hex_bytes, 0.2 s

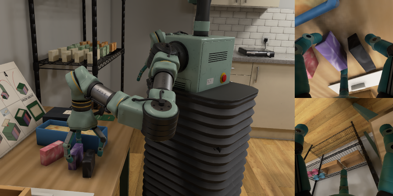R 32 337 1404, -10 99 1, -90 -9 -43, 142, tips 0 -82 147, 71 41 147, -71 41 147. L -192 430 785, 0 100 0, 100 0 -6, 94, tips 0 54 146, 49 -28 147, -47 -26 147. Base. Camera 1258, 1 29 96, 100 -4 0

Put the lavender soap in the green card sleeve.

8008008008008008000008008008008008008008008008008008008008008008007EE8007848047688567F38988567F3800800800
